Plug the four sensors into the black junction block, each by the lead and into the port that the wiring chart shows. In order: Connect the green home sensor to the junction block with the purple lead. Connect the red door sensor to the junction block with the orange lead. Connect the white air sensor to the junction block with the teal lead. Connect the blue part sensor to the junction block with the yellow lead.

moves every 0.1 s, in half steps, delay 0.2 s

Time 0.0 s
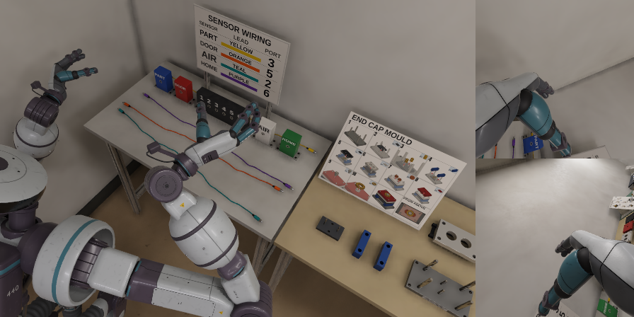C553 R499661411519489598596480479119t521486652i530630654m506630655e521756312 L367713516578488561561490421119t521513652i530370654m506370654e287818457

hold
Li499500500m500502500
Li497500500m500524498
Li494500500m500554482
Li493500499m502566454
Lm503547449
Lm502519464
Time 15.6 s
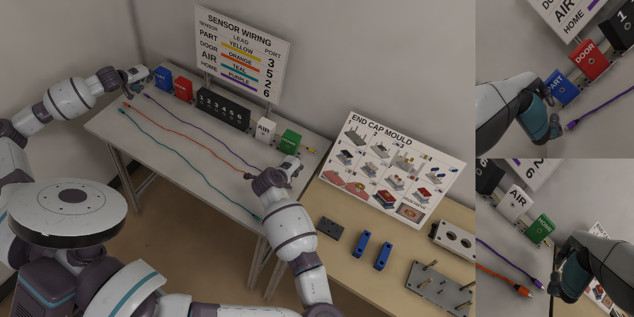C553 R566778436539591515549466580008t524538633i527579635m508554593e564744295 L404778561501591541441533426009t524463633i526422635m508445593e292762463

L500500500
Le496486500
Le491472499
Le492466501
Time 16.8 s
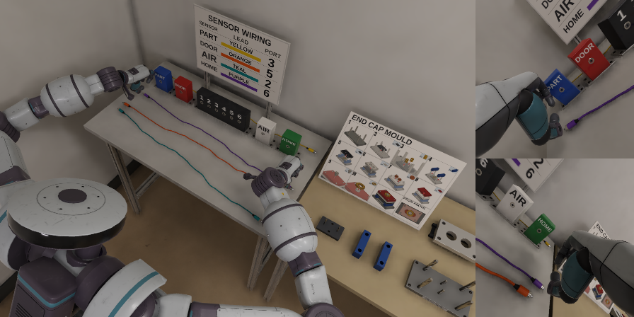C553 R566778436539591515549466580008t524538633i527579635m508554593e564744295 L404778561501591541441534426009t524463633i526422635m508445593e289749463

hold
Le495478498
Le497476499
L498498501
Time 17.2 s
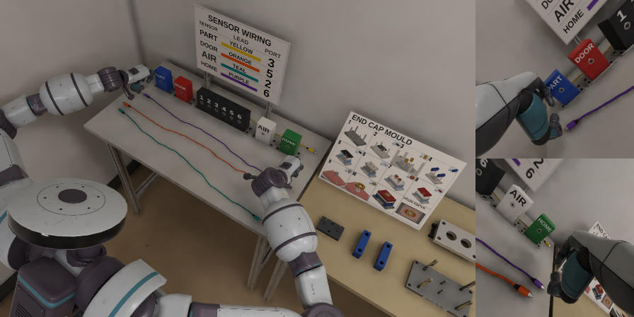C553 R566778436539591515549466580008t524538633i527579635m508554593e564744295 L404778561501591541441534426009t524463633i526422635m508445593e289745463

hold
hold
hold
hold
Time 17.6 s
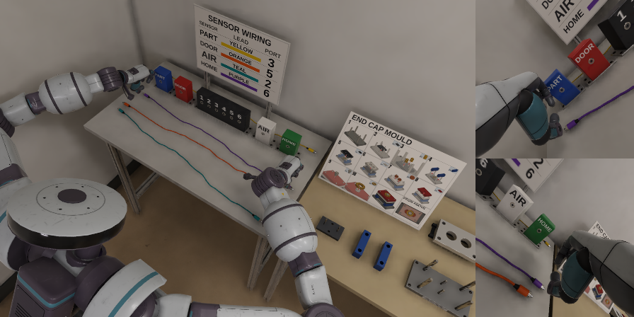C553 R566778436539591515549466580008t524538633i527579635m508554593e564744295 L404778561501591541441534426009t524463633i526422635m508445593e289743463

R498504501497506503500 L502502499496500502500
R496510502495512509500 L503508497493500503500
R496516506492516512500 L506516498489500505500e513494510
R494520507491520515500 L506520498487500505500e515492511
R492522508492524517500 L507520495485500506500
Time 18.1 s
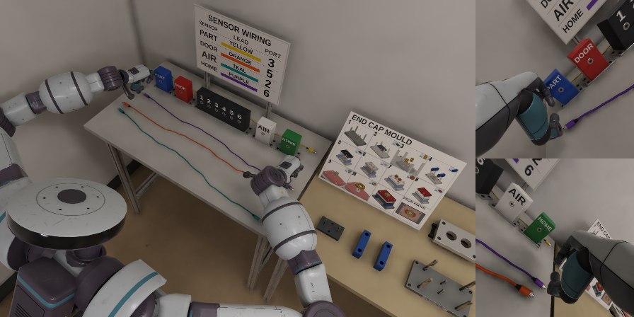C553 R565780436536593511555470578008t524538633i527579635m508554593e564744299 L404779560500593538441530425009t524463633i526422635m508445593e290743464

R493522505490526517500 L506522493483502507500
R493524505488526518500 L506526493483502507500
R494522507490526517500 L507522495483500505500
R494524507490526517500e497498545 L508522494483500505500
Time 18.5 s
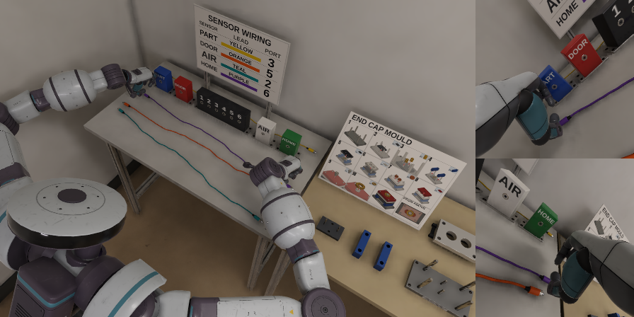C553 R563784437525597500570482569008t524538633i527579635m508554593e564745309 L405784559496596528439519423009t524463633i526422635m508445593e294742466

R493524505489524515500 L507520495485500506500
R495518504490522513500 L505518496487500505500
R495516504494518511500 L505516496489500505500
R497520503496510506500 L503520497
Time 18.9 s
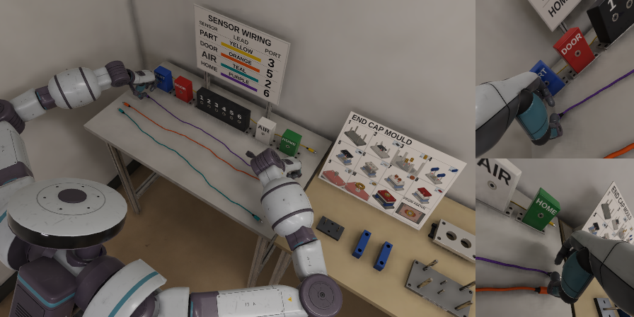C553 R562789437512599489583496556008t524538633i527579635m508554593e563745317 L407789557492598517438508422009t524463633i526422635m508445593e298743469

R500524500 L500524500
R499520498 L498522501
R500512500 L500514500
hold
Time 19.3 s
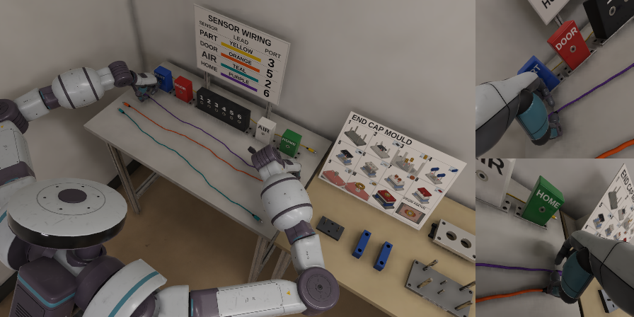C553 R561793438507599487586501550008t524538633i527579635m508554593e563747320 L407793557490599513438504421009t524463633i526422635m508445593e299744469

R502512499
Rt500498501 L500504500498500501500
Lt500499500
hold
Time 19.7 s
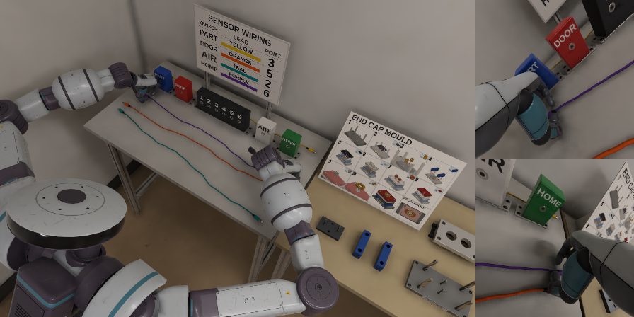C553 R561793438507599486586501550007t524539633i527579635m508554593e563747320 L407794557490599513438504421009t524463633i526422635m508445593e299744469

Rt500497501 Li499499501
hold
L501504502
R499510498
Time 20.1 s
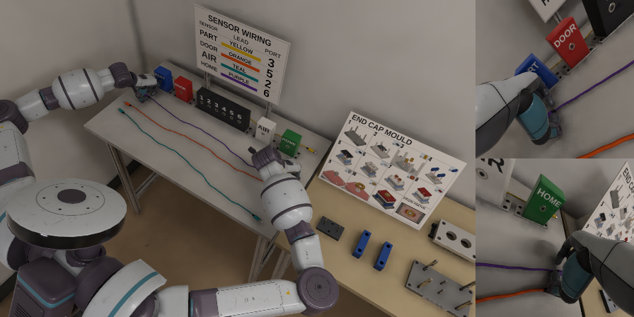C553 R561793438506599486586501550007t524539633i527579635m508554593e563747320 L407794557490599512438504421008t524462633i526422635m508445593e299744469

R499508498t501497502
R499506498
Rt501498502
hold
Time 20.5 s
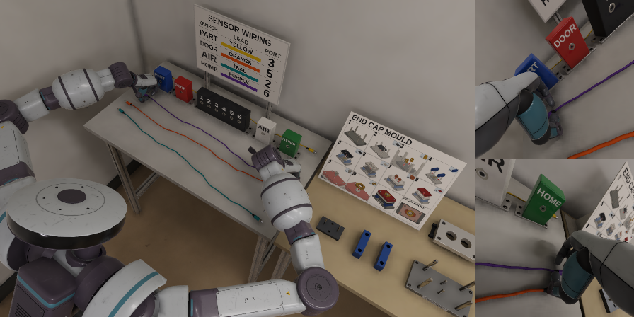C553 R561793438506599486586501550009t524537633i527579635m508554593e563747320 L407794557490599512438504421008t524462633i526422635m508445593e299744469

hold
Rt501501500i500499500 Li500500501
Rt501505500i500495500 Lt500496500i501504501
hold
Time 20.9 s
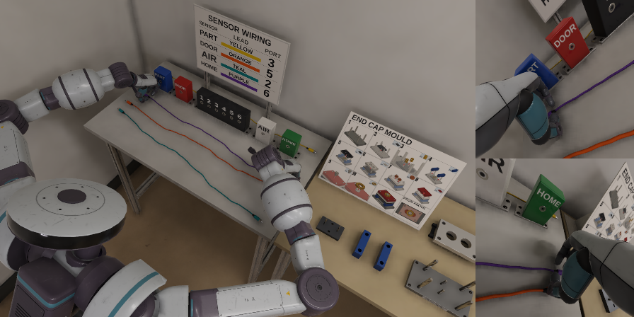C553 R561793438507599486586501550009t524537634i527579635m508554593e563747320 L407794557490599512438504421008t524462633i526422635m508445593e299744469

Rt500504500i500495500 Lt500496500i501505500
R502508499t500503500i501495500 L500506500t500497500i500505500
Ri501495500 Li500505500
Rt500503500i501495500 Lt500497500i500504501
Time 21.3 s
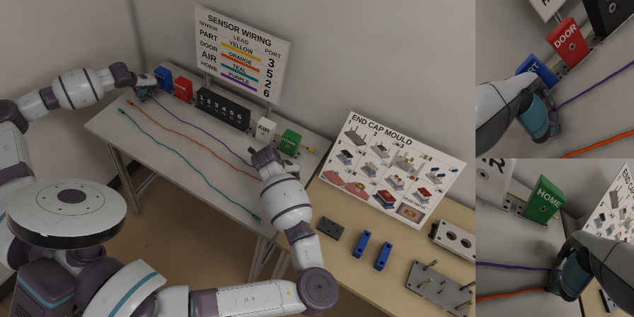C553 R561793438507599486586501550002t524542634i527573635m508554593e563747320 L407794557490599512438504421001t525458633i527427635m508445593e299744469

Rt500504500i500495500 Lt499496500i500504501
Rt500504500i500496500 Lt499500500i501504501
Rt500500499i500499500 Lt500500499i500501500
Rt500502498i501498498m500500499 Lt501497498i500502498m500500498
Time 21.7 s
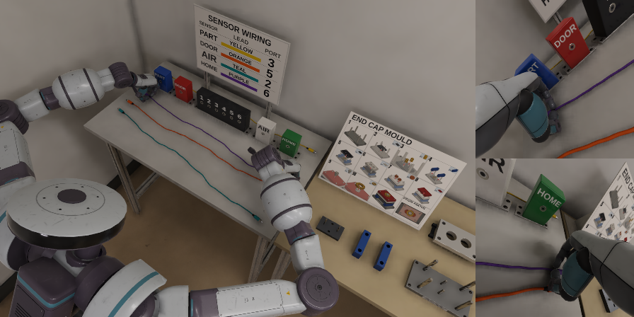C553 R561793438507599486586501550000t525545634i527567636m508554593e563747320 L407794557490599512438504421000t524455634i527431635m508445593e299744469

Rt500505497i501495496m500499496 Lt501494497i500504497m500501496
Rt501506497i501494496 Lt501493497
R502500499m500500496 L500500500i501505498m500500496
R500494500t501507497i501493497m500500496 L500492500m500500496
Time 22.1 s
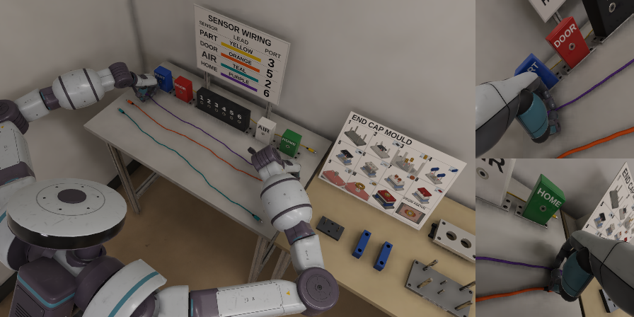C553 R561794438507599486586501550000t524545633i528567635m509554591e563747320 L407794557490599512438504421000t524455633i528432634m508446590e299744469

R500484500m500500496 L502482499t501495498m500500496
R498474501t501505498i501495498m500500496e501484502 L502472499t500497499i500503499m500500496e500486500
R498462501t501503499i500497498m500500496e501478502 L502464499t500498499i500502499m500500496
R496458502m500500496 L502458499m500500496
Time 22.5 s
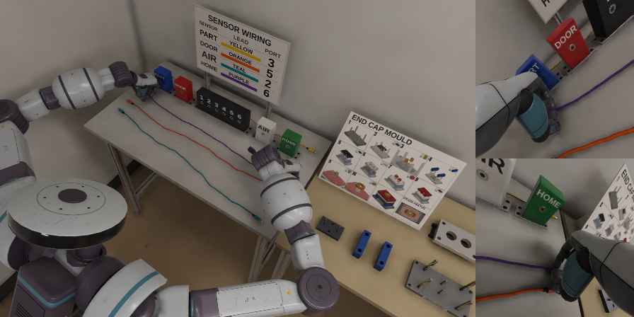C553 R561792438507599486586501550000t524545633i527567636m509554586e563745320 L407792557490599512438504421000t524454633i528433635m508446586e299743469

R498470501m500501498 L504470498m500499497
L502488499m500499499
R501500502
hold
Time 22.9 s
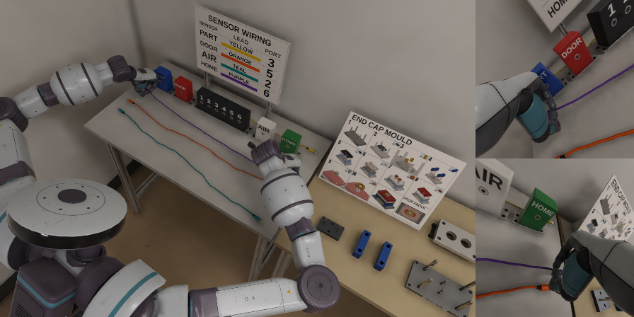C553 R560785438508599487586500551000t524545633i528566635m509554581e563743320 L408785556490599512438504421000t524454633i528432635m509445581e300741470

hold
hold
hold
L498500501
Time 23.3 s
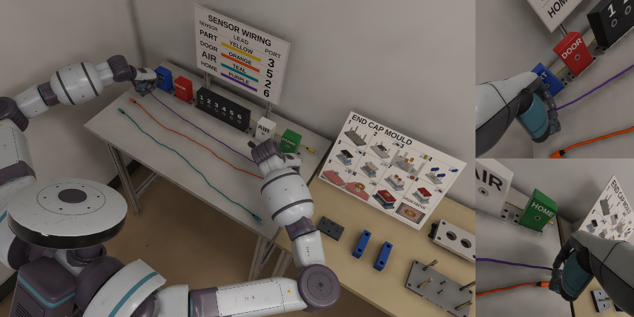C553 R560785438507599486586500551000t524545633i528566635m509555582e563743321 L408785556490599512438504421000t524454633i528432635m508445581e300741470

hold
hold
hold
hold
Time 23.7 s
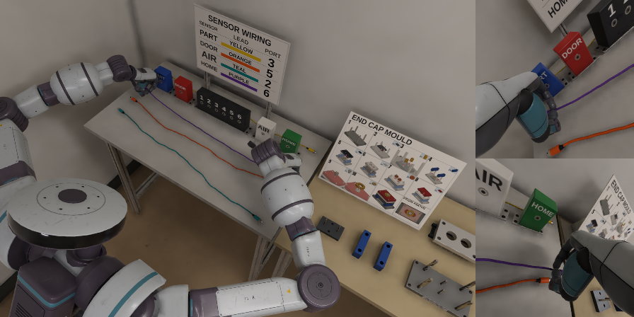C553 R560785438507599486586500551000t524545633i528566635m509555582e563743321 L408785557490599512438504421000t524454633i528432635m508445581e300741470

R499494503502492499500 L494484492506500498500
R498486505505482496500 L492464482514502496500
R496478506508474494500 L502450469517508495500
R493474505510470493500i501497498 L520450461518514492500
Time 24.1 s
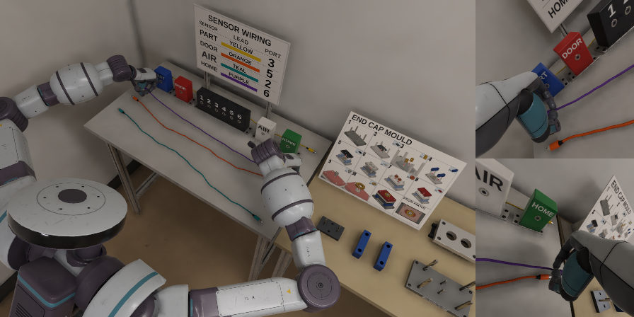C553 R560784439508599487584500554000t524545633i528566635m509555582e563743319 L407783556491598515438506421000t524454633i528432635m508445581e297740468

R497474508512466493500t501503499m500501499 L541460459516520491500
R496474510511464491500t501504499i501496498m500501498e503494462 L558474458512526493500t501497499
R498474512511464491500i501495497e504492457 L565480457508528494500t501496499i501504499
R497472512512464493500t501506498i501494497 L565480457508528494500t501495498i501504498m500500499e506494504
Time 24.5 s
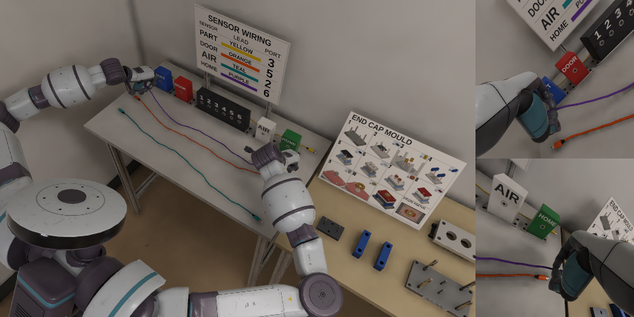C553 R560779441516599497570491571000t524546633i528566635m509555581e564742312 L413774548498596528431519430000t524454633i528432635m508445581e293740466

R498472510512464493500m500500499 L565480457510530493500i501505498m500500498e509494505
R495472509512464493500i501493496 L565480457510530493500
R495476509512464493500t501506497 L565482457508528494500t501494498
R498476510512464493500i501493496 L563480460508528494500t501495498m500499499
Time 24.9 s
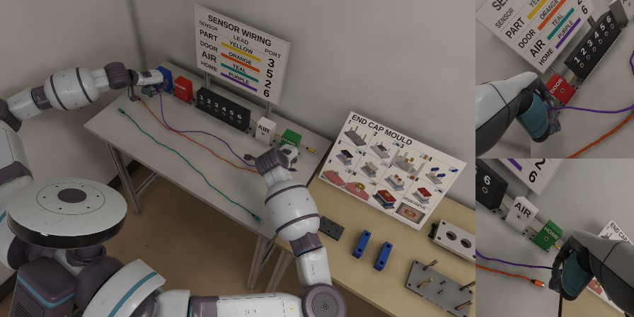C553 R559773444522597509549481585000t525547633i528566636m509556579e564741305 L427769540508594534419526448000t524454633i528433635m509445580e296739467

R500474511512464493500 L563480460509530492500i500504498
R498474510513464495500 L565480457509530492500t500497499i500503499e520496511
R498474510513464495500 L565480457510528493500t501496498i501504498m500500501
R498474510510464493500 L565480459508528494500
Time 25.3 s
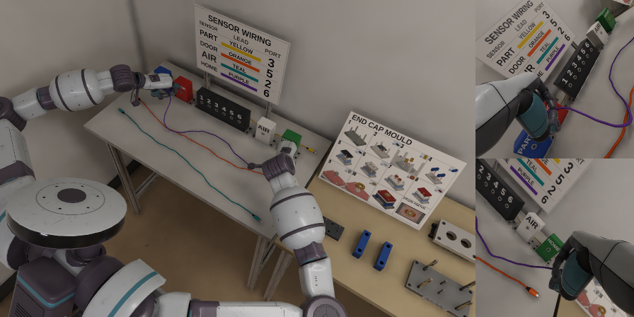C553 R558767446524595522524472593000t524547632i528566636m509556579e564741298 L440765531520591537411533468000t524454633i527433635m509444579e300740470

R498484512507462495500 L566490457505530496500i501503498
R498494512504462498500 L569496458499530498500m500501501
R497504512501462502500 L572504454496530500500t500497499e550500525
R498510512497462503500e501500513 L573508456493530503500t500496498i500504498e557496526
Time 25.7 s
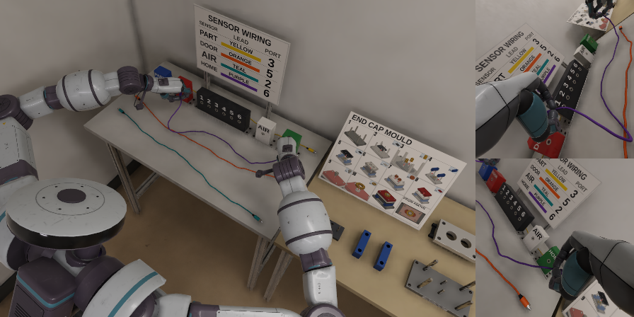C553 R557763449521592533498466594000t524547632i528566636m509556579e564741295 L454762522530588537408536488000t524454633i528433635m508444580e307740473

R497514514495462504500e502500521 L571512457492530506500t500496499e560500524
R497510514495462504500 L570510455491530504500t501496498e569504525
R495514513495460504500 L569516453489530505500m500500499e568510523
R495512513494460502500 L570514455490528507500t501497499
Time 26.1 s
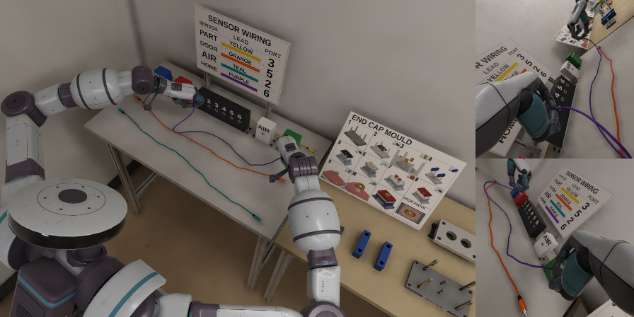C553 R556765452510593536474468591000t524547632i528566636m509556579e564742299 L470764512534590526406534507000t524454633i527433635m509445580e320740479

R495514513493462503500 L573516456492528506500m500500501
R495512515493462503500 L573514456492528506500t501496498m500500501
R495514515493462503500 L571514457489530505500m500499500e587516515
R495514513494462502500 L571514457489530505500m500500501e592512513
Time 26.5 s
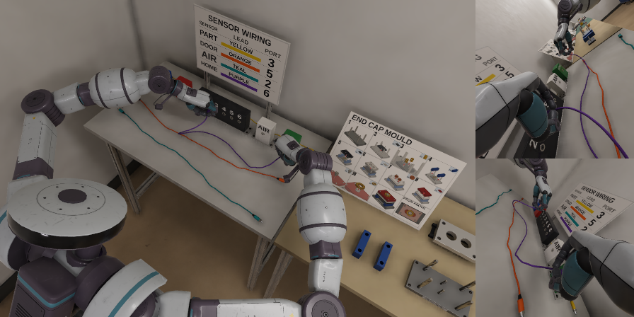C553 R555767454499594533450471582000t524547632i528566636m509556579e564746309 L484767502534593513408531524000t524454633i527433635m509445580e336743483

R495516515493462503500 L573522462490528507500
R500524520491464504500 L570530470491524508500m500501503
R508538529490476507500e486508575 L555540496491514508500
R515550535488486507500e484508570 L534546518491506508500m500500503
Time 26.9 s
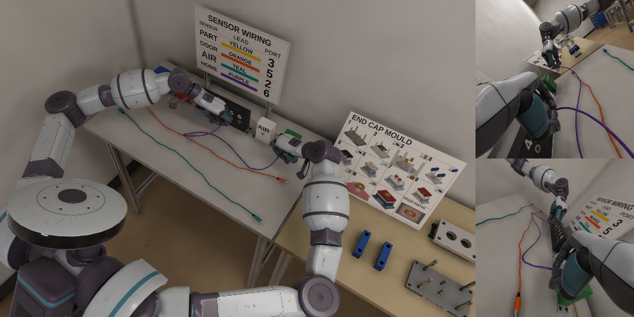C553 R553770457489595528430473566000t524547632i528566636m509556579e562749323 L499771493531595499413529541000t524454633i527433635m509445581e356747485

R516546532490494507500 L517542525492500508500
R512534523491498504500 L510530518496500506500
R509520511 L506514508
Rt500504498i501495497 L503502501m500500499
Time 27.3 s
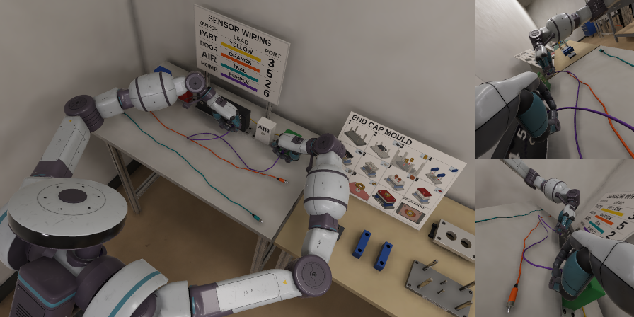C553 R556780463481596520425473561000t524547632i528566636m509556579e559752335 L505780496525596491414527543000t524454633i527433635m509445584e365750484

Rt500502499i501497498 Lt501497499
Rm500500501 Lm500500498
Rm500500502
hold
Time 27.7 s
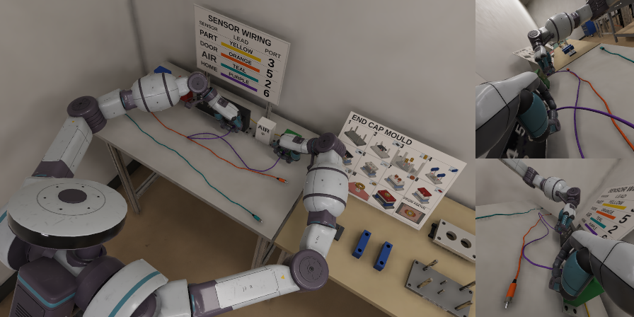C553 R557781464481597518425474561000t524547633i528566636m509556579e559752336 L506780496525597491413526543000t524454633i527433635m509445584e366750484

R501500502497500503500 L502502504
R502502504492500506500 L505502507
R502504506490500507500 L506504508
R503506507489498509500 L505504511
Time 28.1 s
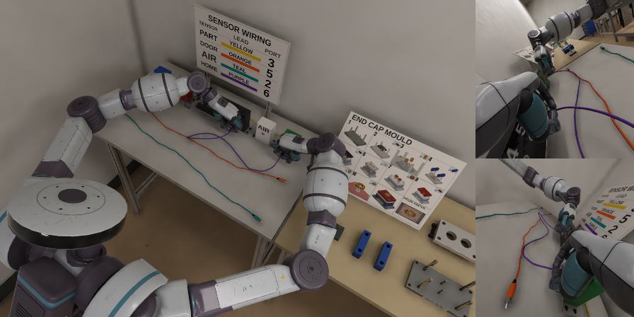C553 R557781464480597517426474562000t524547633i528566636m509556581e559752338 L506780497525597491413526543000t524454633i527433635m509445583e367751484

R504502509491498508500 L505502511
R506500508493500505500 L506500508
R506498508496500502500 L506500508
R506500508 L506500508
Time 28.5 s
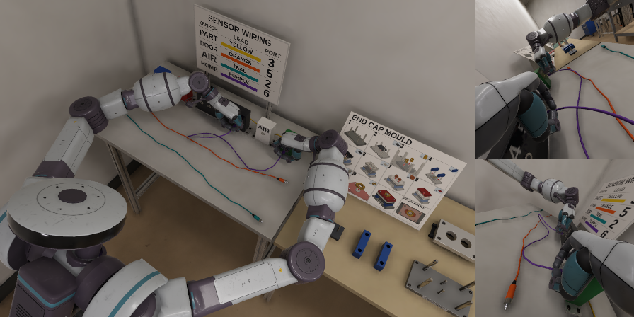C553 R557782465474596510427474563000t524547633i528566636m509556581e557751344 L507781499525597491413526543000t524454633i527433635m509445583e368751484

R507498510501500497500m500499501 L506498508
R507498510504502494500t500503499i500496498 L507498510e509488501
R507494510508504492500 L507496512m500500499e509486501
R507494510511504491500t500504499 L505496513501498502500t500495498m500499498e511492500
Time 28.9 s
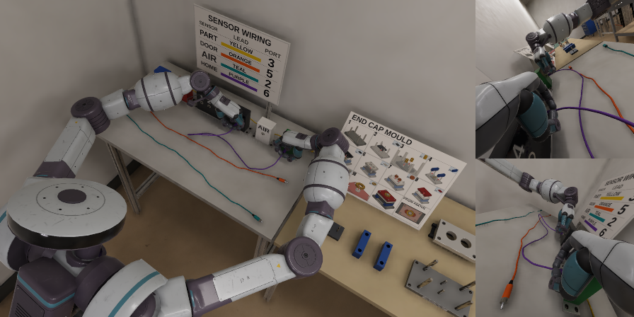C553 R558782466475596509427475563000t525546633i528566636m509555581e556751345 L508781500525596491414526543000t524454633i527433636m509445583e370750484

R509496511509504492500t499505498i501495497 L506498515i501505498m500499498e511498500
R510500513507502495500i501494496 L506500519t500494497i501506497m500499498e511498500
R513502514t499506497i501493496m500501499 L507502521500500500500e513500499
R513502516t499507497 L507502521t500493497i501507496e513498499
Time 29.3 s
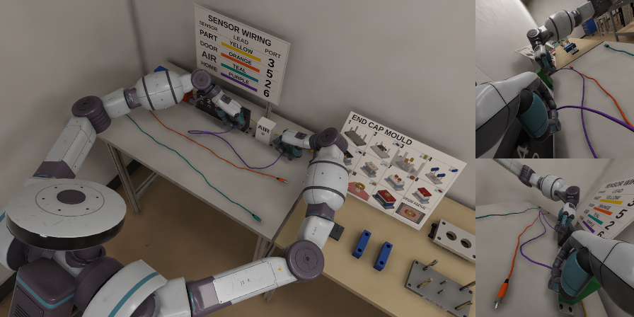C553 R559780468481597516427475563000t526546633i527567636m509555582e557751343 L509780501524597491413525543000t525454633i528433636m509444581e372750484

R513502516m500501498 L508502523m500500499e513498499
R514504518i502492495 L508502529e514496498
R502506504 L502506506500500500500e498500501
hold
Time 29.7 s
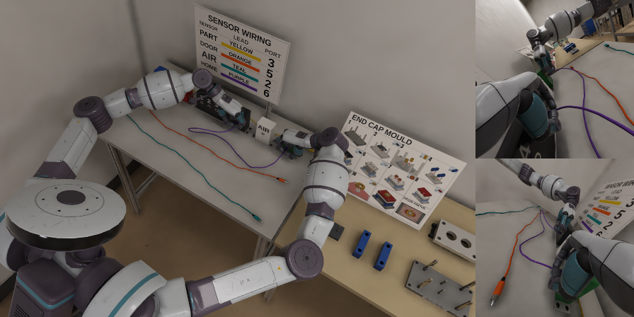C553 R560780469481597516426475563000t526546633i527567637m509556580e556751345 L510780502524597491414525544000t525454633i527433636m509444579e374750483

hold
R504498505
Lt500497499i501504498m500501501
Lm500501503
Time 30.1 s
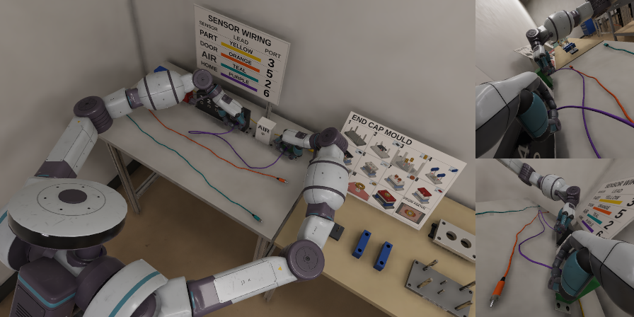C553 R560781469481597517427475563000t526546633i528566636m509556580e557751343 L510780502524597491414525544000t525454633i527433636m509444579e373750484

R502502504 L500502504m500501504
R499500498 L497502499
R495500493 L495502493t500495498i501505497
Rm500500499 Lt500495498
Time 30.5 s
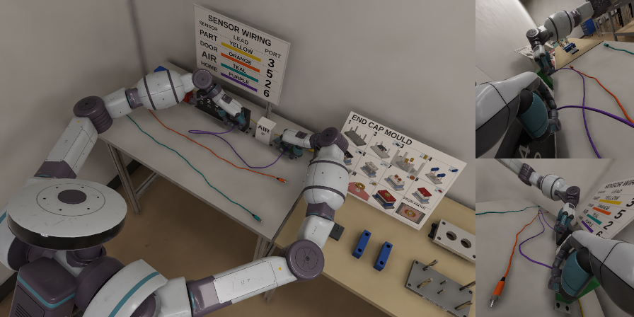C553 R560781469481597517427475563000t526546633i528566636m509556580e557751343 L509780502524597491414525544000t525454633i528433636m509445582e372750484

Rt500505498i500494497 L498500494t501494498i501506497m500500499
R497498497t501506497i501493496 Li501506496m500499498
Lt501493497i501507496m500499497
L499498498
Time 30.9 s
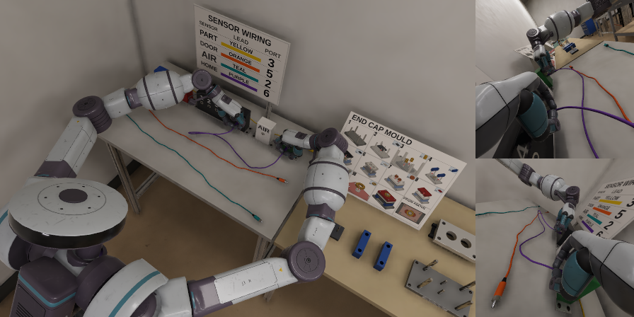C553 R559781468481597516427475563000t523546633i527566636m509556579e558751342 L509781501524597491413525543000t524453633i528433636m509445582e371750484

Lm500500498
hold
hold
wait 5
Rt501504498i500497497m500499502 Lt501496498i501504497m500500502
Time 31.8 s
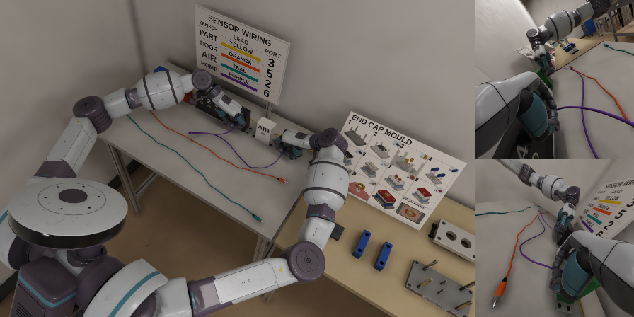C553 R559781468481597516427475563000t523546633i528566636m509556579e557751342 L509781501524597491413525543000t524453633i528433636m509444579e372750484

Rt501498499i499505498m500499507 Lt501503499i500496498m500501507
Rt501492501i498511499m500499513 Lt501508500i499490499m500501512
Rt501491502i499511500 Lt500509501i498489500m500501511
Rt500494501m500498505 Lt500507501
Rm500500502 L501502502
Lt500501500
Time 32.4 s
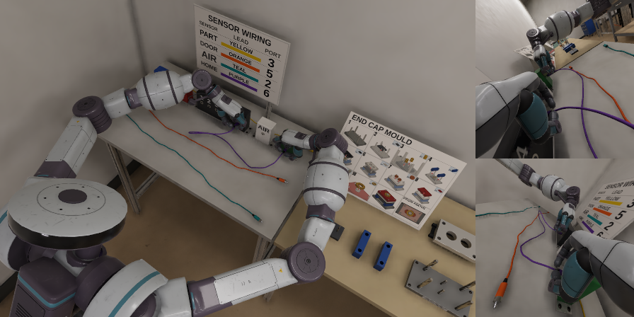C553 R559780468481597517427475563006t524539634i526577635m509554591e558751341 L509780501524597491414525543006t524461633i526423635m509446592e371750484

hold
R500500500
hold
R498496496 L497496497
R497492493 L495490493
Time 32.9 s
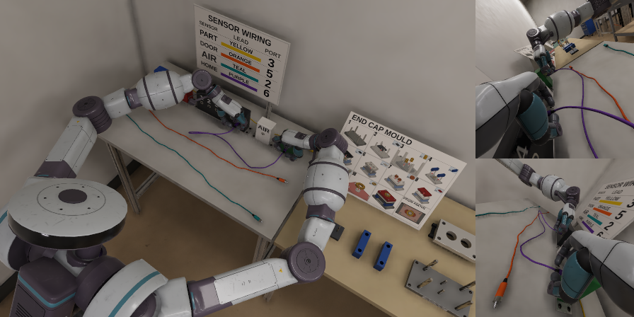C553 R559781468481597517427475563008t524538634i527579636m509554593e558751342 L509780501524597491414525543009t524462633i526421635m509446593e372750484

R499478492 L493478494
R502466495 L495466498
R499448492 L490446496
R494436485500502500500 L482432493500498500500e482464503
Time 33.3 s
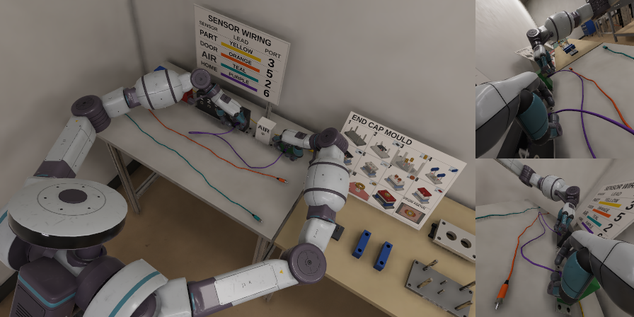C553 R559776467481597517427475563008t524538634i527579636m509554593e558750340 L508776500524597491414525543008t524462633i526421635m509446593e370748484

R492446477501512497500 L454438504507488495500e432466505
R494470475503524497500 L423460524511476491500e390480503
R496496476502532495500 L402482541514470487500i500501500e364494497
R498504479504532494500 L400492547515470485500e365498490
